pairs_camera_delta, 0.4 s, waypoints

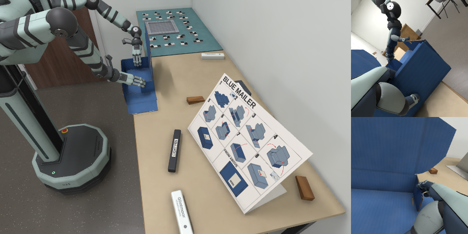R -230 -193 1128, 12 10 99, 97 18 -14, 81, tips 16 -32 89, 20 109 90, 4 112 90, -10 111 88. L -240 -323 1301, 3 87 49, -12 -48 87, 4, tips 13 -35 102, 17 -52 103, 4 -52 103, -10 -51 101. Base. Camera 1511, 1 -70 -71

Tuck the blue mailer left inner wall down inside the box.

R: position x=+0 y=+6 z=+3 rotation rx=-0.1 ry=+0.4 rz=+0.4 thumb thumb_x=-11 thumb_y=+3 thumb_z=+1 index index_x=-24 index_y=+11 index_z=-18 middle middle_x=+13 middle_y=-25 middle_z=+7 ring ring_x=+0 ring_y=+0 ring_z=+0 | L: position x=+1 y=+0 z=-5 rotation rx=+8.5 ry=-0.5 rz=+0.9 grip=-4 thumb thumb_x=+4 thumb_y=-29 thumb_z=-16 index index_x=-1 index_y=+16 index_z=-6 middle middle_x=+0 middle_y=+6 middle_z=-2 ring ring_x=+0 ring_y=+3 ring_z=-1 | base forward=+0 left=+0 turn_left=+0.0
